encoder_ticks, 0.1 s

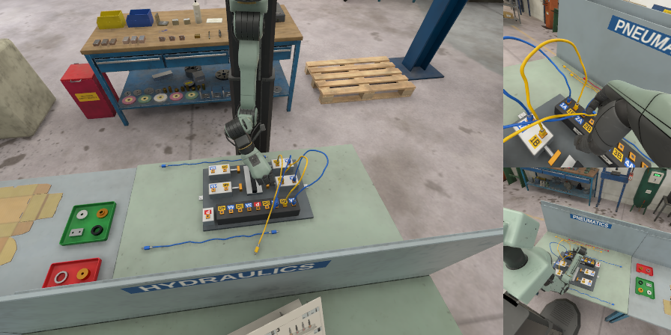R joints 5 8 120 31 -102 -13, 528 96 203, -17 24 -96, 89 46 -4, 32, tips 19 21 148, 20 92 150, 7 52 89, -14 48 80. Torso joints 745. Base. Camera 1132 63 1033, -62 -4 -79, -5 100 -1
2103,2139,3413,2398,893,1904,32,19,21,148,20,92,150,7,52,89,-14,48,80,745,0,0,2048

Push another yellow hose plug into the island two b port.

2059,2202,3344,2300,943,1818,32,19,20,148,20,92,150,7,52,88,-14,48,80,745,0,0,2048
